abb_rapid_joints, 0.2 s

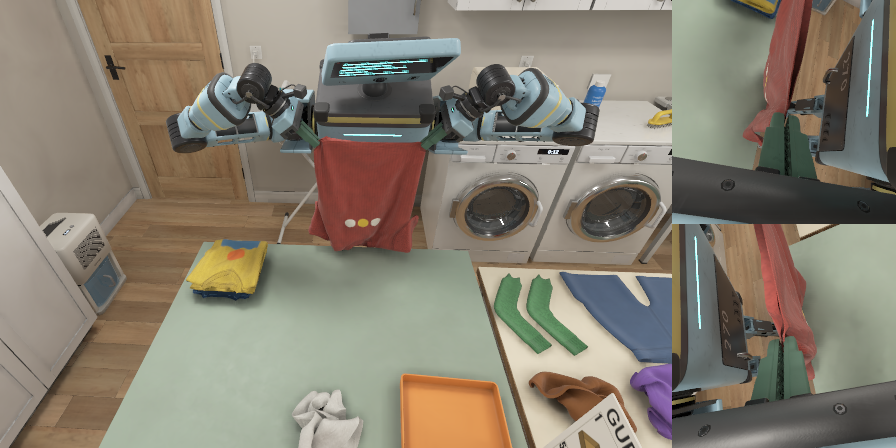R joints 116 61 -53 127 139 -84 -6, 280 -157 415, -14 63 -76, 98 0 -18, 3. L joints 131 61 -70 128 142 -76 -9, 276 138 413, -13 -63 -77, -98 -1 18, 2. Torso joints 463. Base. Camera 1199 -29 869, -78 -6 -62, -7 100 -1
T_ROB_R: MoveAbsJ [116.2,60.7,-52.9,126.7,138.7,-83.8,-6.2], vmax, fine, tool0;
T_ROB_R: g_MoveTo 3.0;
T_ROB_L: MoveAbsJ [131.3,61.4,-70.4,127.8,141.5,-76.3,-9.2], vmax, fine, tool0;
T_ROB_L: g_MoveTo 2.3;
Set_torso [463.5];
Set_base [0.0,0.0,0.0];

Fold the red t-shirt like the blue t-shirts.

T_ROB_R: MoveAbsJ [112.8,59.8,-55.0,125.8,133.3,-84.2,-10.1], vmax, fine, tool0;
T_ROB_R: g_MoveTo 4.5;
T_ROB_L: MoveAbsJ [127.8,60.3,-72.6,127.0,136.2,-76.2,-12.1], vmax, fine, tool0;
T_ROB_L: g_MoveTo 0.3;
Set_base [0.0,-0.1,0.0];
